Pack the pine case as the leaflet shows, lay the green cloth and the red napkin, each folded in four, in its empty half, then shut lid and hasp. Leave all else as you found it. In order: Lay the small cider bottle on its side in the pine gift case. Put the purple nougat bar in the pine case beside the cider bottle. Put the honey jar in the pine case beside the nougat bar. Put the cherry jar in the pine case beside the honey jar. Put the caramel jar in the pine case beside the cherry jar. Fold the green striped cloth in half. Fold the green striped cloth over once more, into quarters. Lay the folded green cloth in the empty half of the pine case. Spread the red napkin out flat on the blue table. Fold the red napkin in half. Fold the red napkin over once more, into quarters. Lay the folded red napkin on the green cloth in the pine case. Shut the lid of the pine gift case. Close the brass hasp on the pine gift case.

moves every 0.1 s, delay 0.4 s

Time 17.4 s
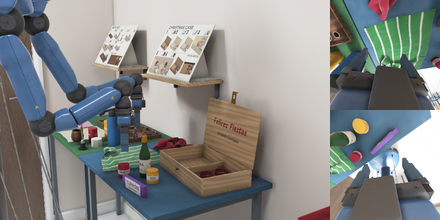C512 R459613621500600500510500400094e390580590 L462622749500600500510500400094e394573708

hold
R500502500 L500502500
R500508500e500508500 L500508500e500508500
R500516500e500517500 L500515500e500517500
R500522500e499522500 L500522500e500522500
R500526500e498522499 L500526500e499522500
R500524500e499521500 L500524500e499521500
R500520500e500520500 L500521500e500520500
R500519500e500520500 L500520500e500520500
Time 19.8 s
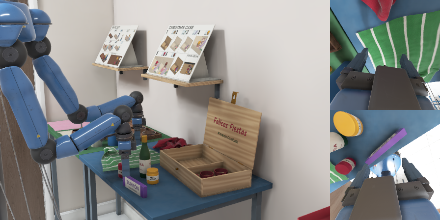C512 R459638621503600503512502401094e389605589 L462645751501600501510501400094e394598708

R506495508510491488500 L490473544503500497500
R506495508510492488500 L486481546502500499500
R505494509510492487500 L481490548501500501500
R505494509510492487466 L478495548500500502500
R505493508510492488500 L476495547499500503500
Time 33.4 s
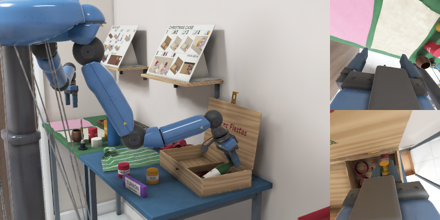C512 R572639636541589518541499409024e468599612 L353617846500600500562500421094e359568767

R498516499495500511500
R497512499496500508500
R497508499497500506500
R498507499498500505500
R498505499499500504500
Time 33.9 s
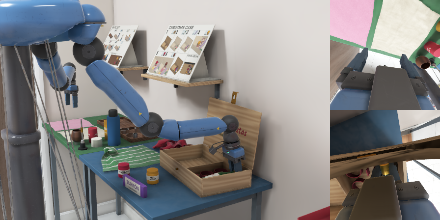C512 R573652636515599506541500409024e485589617 L353617846500600500562500421094e359568767

R498505499
R498505499499500502500
hold
hold
hold
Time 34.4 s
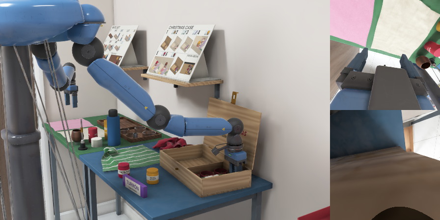C512 R573655636506600503541500409024e492582619 L353617846500600500562500421094e359568767

hold
hold
R501500500500500501500
hold
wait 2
R500499500
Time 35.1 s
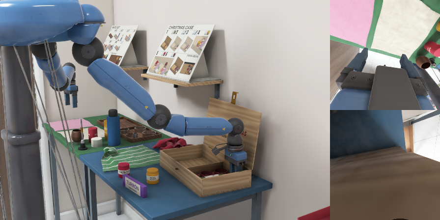C512 R573655636506600502541500409024e493582619 L353617846500600500562500421094e359568767

hold
hold
hold
hold
R500500500500500500512 L493497501
R499499500 L484492503
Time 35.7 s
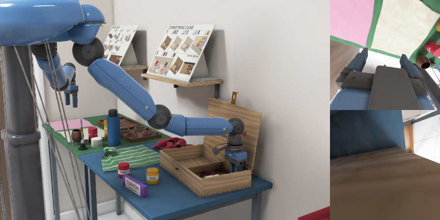C512 R573655636505600502541500409024e493582619 L353617846500600500562500421094e359568767

R498494499499500501500 L473487506
R498488498 L467484508
R499478499 L471486508
R499470498500501500500 L480490505
R490470496500505499500 L490495502
R478475492500509498500
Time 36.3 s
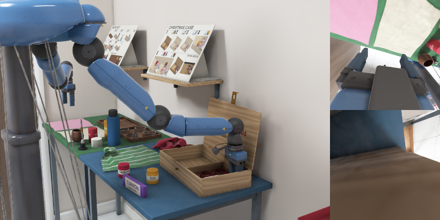C512 R573654636506600502541500409036e492582619 L347614847500600500562500421094e355565768

R466480489501513496500
R458483486501516495500
R453487486501517496500
R452489488501518496510
R452493491501518497500
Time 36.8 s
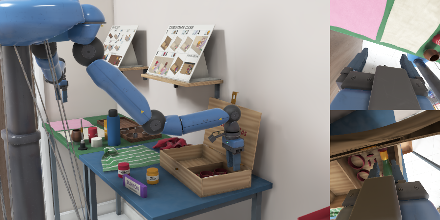C512 R568640634508600501535499406036e486588618 L337609850500600500562500421094e351559771

R452496495501518498500
R451500499501518498500
R450504501501518498500
R448507503501519499500
R448508504502519500500
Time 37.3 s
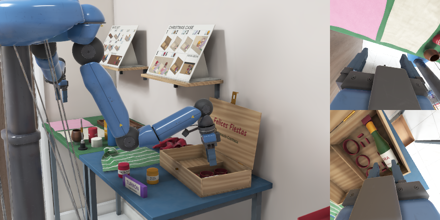C512 R544633627517599500503499400043e461602613 L337609849500600500562500421094e351559771

R448508504502518500500
R448508502501518501500
R448507500500518501500
R448506499500518501500
R448505497500518501500
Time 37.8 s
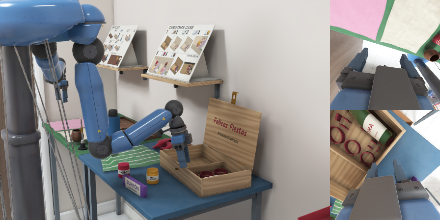C512 R516635628519598496468502405046e435608608 L337610850500600500562500421094e351559771

R448504495500518502500
R448504493500518502500
R452504493500517502500
R463502495500512502500
R476501497500508501500
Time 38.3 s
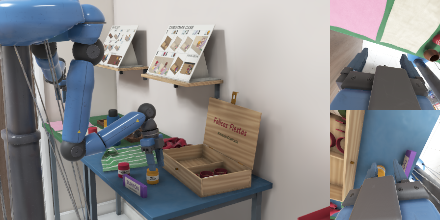C512 R487638627516598490438502421046e411605596 L337610850500600500562500421094e351559771

R489501499
hold
R500500500
hold
hold
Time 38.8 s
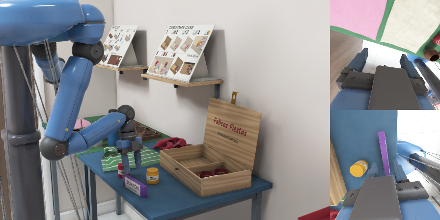C512 R465639624511598486420500440046e401598580 L337609849500600500562500421094e351559771

hold
hold
hold
R504507498500501500500
R507515497
R506521497
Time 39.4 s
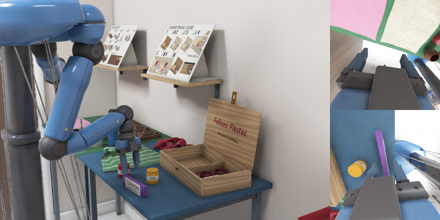C512 R464640624511598486419500441046e400598579 L337609849500600500562500421094e351559771

R504523498
R502521499
R500517500500500500500
R500510500
hold
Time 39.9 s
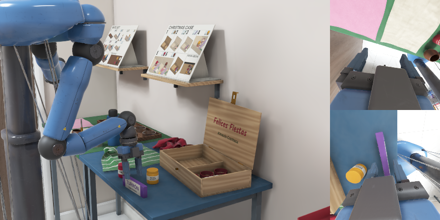C512 R466647623510598486419500442046e399598581 L337610850500600500562500421094e351559771

hold
R500499500500500500469
hold
hold
hold
hold
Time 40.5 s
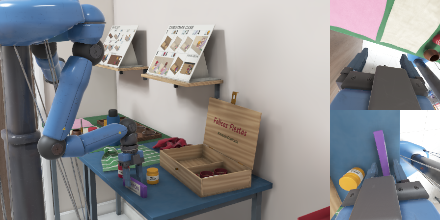C512 R467653623510598486419500442046e399598581 L337610850500600500562500421094e351559771

hold
R500499500
R500492500
R499484501500498500496
R494487505500492500500
R490495509500486500500
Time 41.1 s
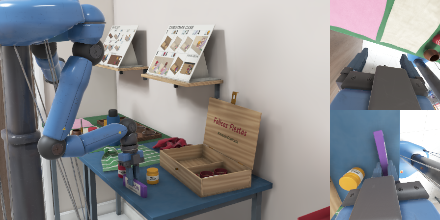C512 R467653623510598486419500442018e399598581 L337609849500600500562500421094e351559771

R488501511500483500500
R489504512500482500500
R493502510500481501500
R499498508500481501500
R506492506500482500500
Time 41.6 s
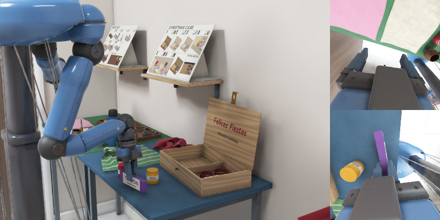C512 R464648625512598487426500433018e400597578 L337610850500600500562500421094e351559771

R513487504500482500500
R519482501500482500500
R524478499500481500500
R528476498500481500500
R531476498500481500500
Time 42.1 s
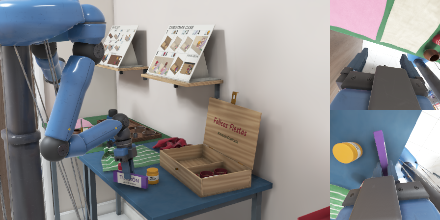C512 R462648630515598492454499411018e403597573 L337609849500600500562500421094e351559771

R535477500500481500500
R539479501500482499500
R546482502500483499500
R551486503499484500500
R553491505499486500500
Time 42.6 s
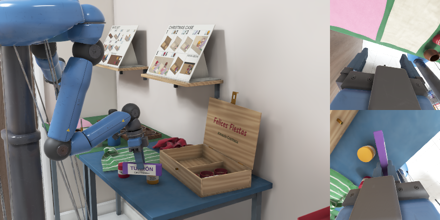C512 R476636630516599498488500401018e403602588 L337609849500600500562500421094e351559771

R554495506500488499500
R553498506500491499500
R553501507500493500500
R553503508500493500500
R553503508500493499500
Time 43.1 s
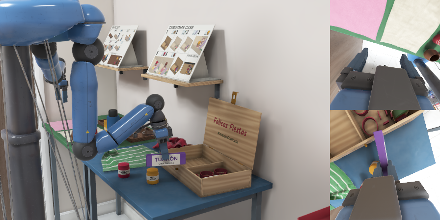C512 R502628632516599503520500402018e426608605 L337610849500600500562500421094e351559771

R552503508500494499500
R549503507500495499500
R537503506500496499500
R524502504500497499500
R511500502
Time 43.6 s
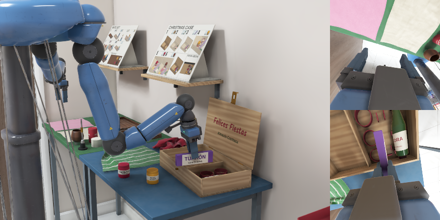C512 R531629636515599506535500406018e453605613 L337609849500600500562500421094e351559771

hold
hold
hold
hold
hold
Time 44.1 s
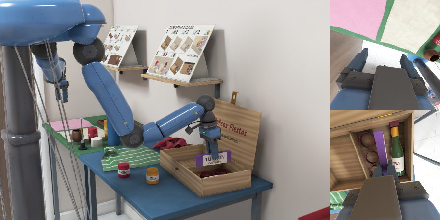C512 R549630639515599506541500409018e467599616 L338609850500600500562500421094e351559771

hold
R500506500499500499500
R499514501496500498500
R499521502493500497500
R499525502492500496500
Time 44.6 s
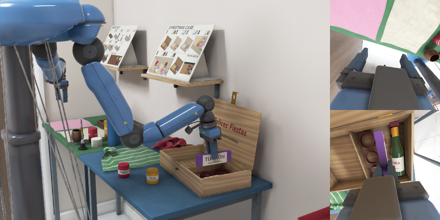C512 R549630639516599506541499409018e467600616 L338609850500600500562500421094e351559771

R499522502493500496500
R499516501495500497500
R499508500498500498500
hold
hold
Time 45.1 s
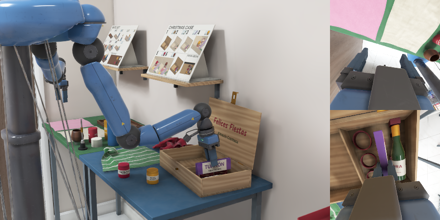C512 R549641640521598496541488409018e463601617 L337610850500600500562500421094e351559771

hold
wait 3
R500500500
R500501500
R500502500
R500503500
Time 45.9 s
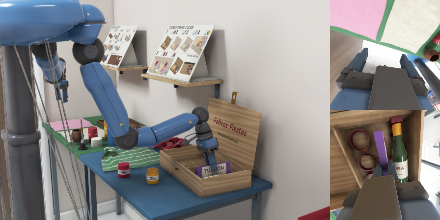C512 R548644640523597494540485410018e461602617 L338610850500600500562500421094e351559771

R500503501
R499502502
R499501502502500501500
R499501500505500502500
R500501498508500503500
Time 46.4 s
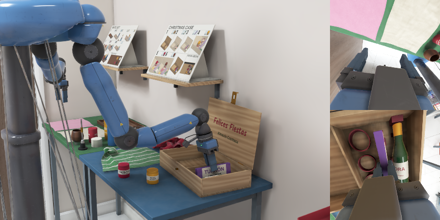C512 R549645640523597494540485410018e461602617 L337609850500600500562500421094e351559771

R500501498509500504500
R501501499507500503500
R501502499504500502500
R500504499
R499504499
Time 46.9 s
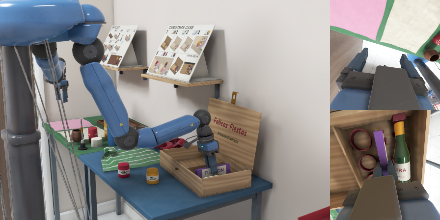C512 R549646640519598502541494409018e461602616 L338609849500600500562500421094e351559771

R499505500
R500505500
R500504500
R500503499
hold
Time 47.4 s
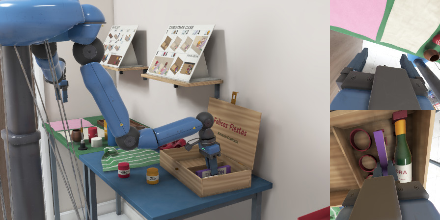C512 R549648640517598507541500409018e462601615 L337610850500600500562500421094e351559771

R500500500
hold
hold
hold
R500499500500500500510
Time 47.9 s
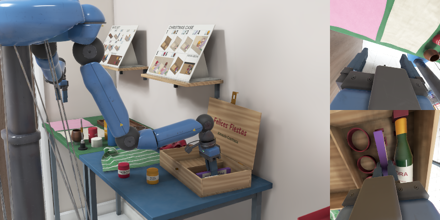C512 R549650640517598507541500409018e462602615 L337610850500600500562500421094e351559771

R500499500500500500505
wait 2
R499496499
R500489499
R499481500
R497473500
R486473500501500499500
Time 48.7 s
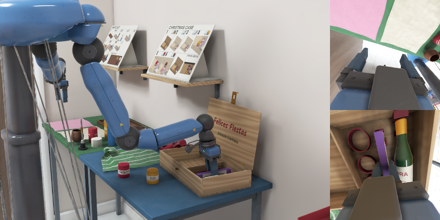C512 R549650640517598507541500409023e462601615 L337610850500600500562500421094e351559771

R469479501
R456485502501500499500
R452488502
R450492502501500499540
R450496501501500498540
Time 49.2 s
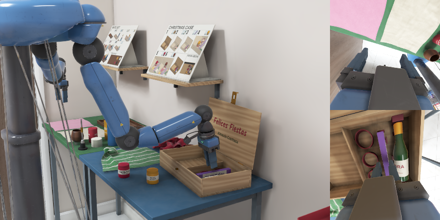C512 R546639640518598508541500409023e461602615 L338610850500600500562500421094e351559771

R450500501500500498540
R450503502500500499540
R451505502501500499527
R451505502502500497500
R452503502502500496500
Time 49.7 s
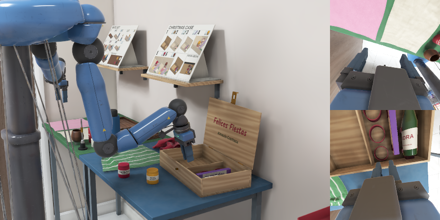C512 R521633640521597509541500409026e439607610 L337610850500600500562500421094e351559771

R453501501503499495500
R461501501503499495500
R473501501502500497500
R486500501501500498500
R495500500
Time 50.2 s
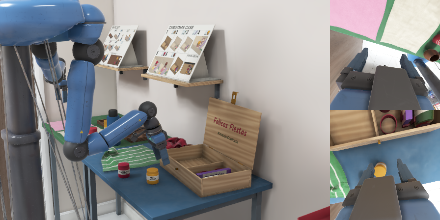C512 R494635641526596511541499409067e413606597 L337610850500600500562500421094e351559771

hold
hold
R500500500
hold
hold
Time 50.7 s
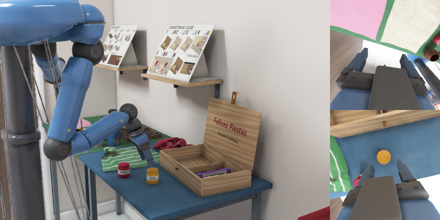C512 R481635641532594514541500409067e403600584 L337609849500600500562500421094e351559771

hold
hold
R505506504
R509513508
R508520507500500501500
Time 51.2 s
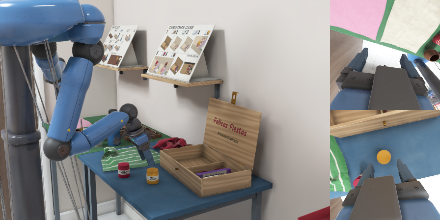C512 R481635641532594514541500409067e403600584 L337609849500600500562500421094e351559771

R505524504
R502522501
R500518500
R499510500
hold
